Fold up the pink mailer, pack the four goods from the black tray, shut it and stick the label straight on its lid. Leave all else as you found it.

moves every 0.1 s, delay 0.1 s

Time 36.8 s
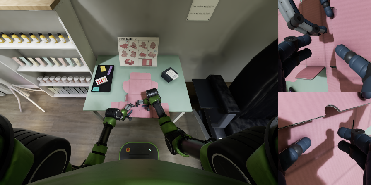C560 R501725346439579503421439502040t500470645i512528647m488528647e548654265 L483715334554554564481582446036t500526645i512472646m488472646e440654225 E500560

L498493461517507502500t500511502
L497496457518508503500t500505501
L497503456515506504500t500502500
Rt500476502 L497508462508505502500t500499499
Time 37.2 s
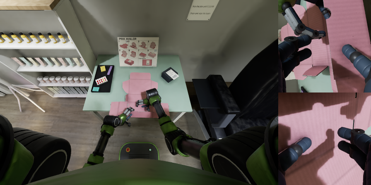C560 R501725346439579502421439502040t500471645i512528647m488528647e548654264 L483713324557545568477589460047t500537647i512472646m488472646e436650212 E500560

L498509469500505501500t500494499
L495507478491509499500t500493499
Rt500477502 L491503486484514497500t500494499
L484499494482521494500
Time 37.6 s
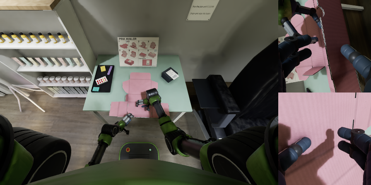C560 R501725346439579503421439502040t500470645i512528647m488528647e548654265 L482715313561544566473590465043t500533646i512472646m488472646e435646204 E500560

L475497500485527490500
L465500503493530487500
L456506503502531486500
Rt500477502 L453513501509528487500
